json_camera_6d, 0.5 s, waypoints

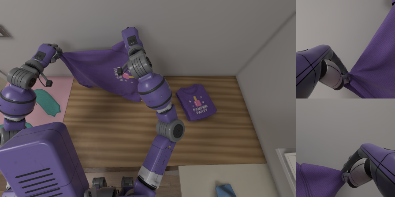R -80 -266 659, -3 -34 94, -31 -89 -34, 0, tips 15 48 121, 20 60 126, 4 57 125, -12 52 122. L -444 -222 733, -3 -29 96, -37 89 26, 0, tips 16 -47 121, 17 -59 125, 4 -54 124, -12 -52 122. Base. Camera 903, 3 -46 -89
{"right": {"position": [-0.080, -0.266, 0.659], "rotation": [-0.950, 0.304, 0.076, -0.311, -0.889, -0.336], "gripper": 0.000, "thumb": [0.015, 0.048, 0.121], "index": [0.020, 0.060, 0.126], "middle": [0.004, 0.057, 0.125], "ring": [-0.012, 0.052, 0.122]}, "left": {"position": [-0.444, -0.222, 0.733], "rotation": [0.930, 0.343, 0.130, -0.366, 0.894, 0.259], "gripper": 0.000, "thumb": [0.016, -0.047, 0.121], "index": [0.017, -0.059, 0.125], "middle": [0.004, -0.054, 0.124], "ring": [-0.012, -0.052, 0.122]}, "base": [0.000, 0.000, 0.000]}

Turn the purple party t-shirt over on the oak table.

{"right": {"position": [-0.078, -0.305, 0.615], "rotation": [-0.959, 0.267, 0.091, -0.280, -0.863, -0.421], "gripper": 0.000, "thumb": [0.019, 0.070, 0.109], "index": [0.020, 0.037, 0.116], "middle": [0.005, 0.047, 0.120], "ring": [-0.012, 0.052, 0.122]}, "left": {"position": [-0.443, -0.261, 0.688], "rotation": [0.946, 0.294, 0.136, -0.323, 0.885, 0.335], "gripper": 0.000, "thumb": [0.020, -0.069, 0.109], "index": [0.019, -0.038, 0.116], "middle": [0.005, -0.048, 0.121], "ring": [-0.012, -0.052, 0.122]}, "base": [0.000, 0.000, 0.000]}
